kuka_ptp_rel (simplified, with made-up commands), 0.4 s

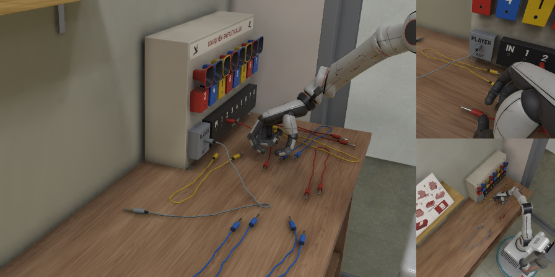R joints 38 32 95 38 67 -91, 620 -197 31, -6 46 -89, 99 16 1, 11, tips 24 43 155, 25 91 157, 9 61 105, -14 57 94, -30 55 84. Torso joints 425. Base. Camera 173 1243 684, 39 -84 -37, -90 -43 4

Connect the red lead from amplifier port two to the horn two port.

PTP_REL {A1 -1.35, A2 2.21, A3 1.04, A4 3.02, A5 -2.78, A6 -1.82}
